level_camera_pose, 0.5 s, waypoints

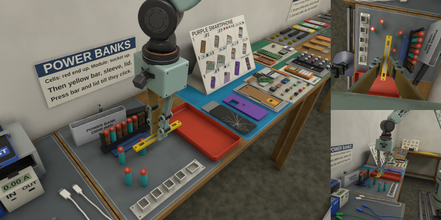R -7 493 537, -1 100 0, -67 -1 74, 18. Camera 597, 2 61 79, 100 -3 0
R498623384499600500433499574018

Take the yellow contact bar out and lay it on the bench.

R499642384500600500434500575000
